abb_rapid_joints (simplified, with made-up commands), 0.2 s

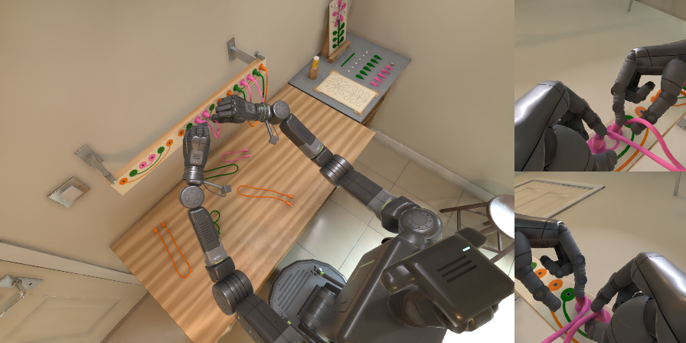R joints 62 19 -16 64 116 -44 -85, 679 -128 462, 71 66 -26, -3 39 92, 1, tips 15 33 124, 17 56 124, 6 44 73, -10 41 64, -21 39 58. L joints 64 0 -26 61 105 -28 -83, 677 -76 457, 69 -67 -27, 3 40 -92, 9, tips 15 -30 125, 15 -63 125, 6 -44 75, -10 -40 66, -22 -39 60. Torso joints 333. Base. Camera 211 189 1100, 32 -35 -88, -77 -64 -2
T_ROB_R: MoveAbsJ [61.7,19.1,-16.4,63.5,116.1,-44.2,-84.6], v10, fine, tool0;
T_ROB_R: g_MoveTo 1.4;
T_ROB_R: Set_thumb [14.7,33.4,124.1];
T_ROB_R: Set_index [17.3,55.8,124.0];
T_ROB_R: Set_middle [6.0,43.7,72.6];
T_ROB_R: Set_ring [-9.5,40.8,64.1];
T_ROB_R: Set_little [-21.1,39.0,58.4];
T_ROB_L: MoveAbsJ [64.4,0.4,-26.2,60.7,104.7,-28.1,-83.2], v10, fine, tool0;
T_ROB_L: g_MoveTo 8.5;
T_ROB_L: Set_thumb [14.7,-29.8,124.6];
T_ROB_L: Set_index [15.3,-62.9,124.9];
T_ROB_L: Set_middle [6.3,-43.8,74.7];
T_ROB_L: Set_ring [-9.9,-40.3,65.7];
T_ROB_L: Set_little [-21.6,-38.7,59.9];
Set_torso [333.0];
Set_base [0.0,0.0,0.0];

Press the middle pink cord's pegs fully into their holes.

T_ROB_R: MoveAbsJ [61.3,19.6,-17.1,64.8,114.9,-42.4,-82.8], v30, fine, tool0;
T_ROB_R: g_MoveTo 5.8;
T_ROB_R: Set_thumb [14.7,30.3,124.1];
T_ROB_R: Set_index [15.3,63.3,125.0];
T_ROB_R: Set_middle [6.0,43.8,72.3];
T_ROB_R: Set_ring [-9.5,40.8,64.6];
T_ROB_R: Set_little [-20.9,39.0,58.5];
T_ROB_L: MoveAbsJ [64.6,1.3,-27.8,61.9,102.6,-25.7,-79.4], v40, fine, tool0;
T_ROB_L: g_MoveTo 21.7;
T_ROB_L: Set_thumb [14.7,-24.8,124.6];
T_ROB_L: Set_index [9.3,-80.4,124.9];
T_ROB_L: Set_middle [6.3,-43.8,74.6];
T_ROB_L: Set_ring [-9.9,-40.3,65.6];
T_ROB_L: Set_little [-21.1,-38.6,59.3];
Set_base [-0.1,0.0,0.0];
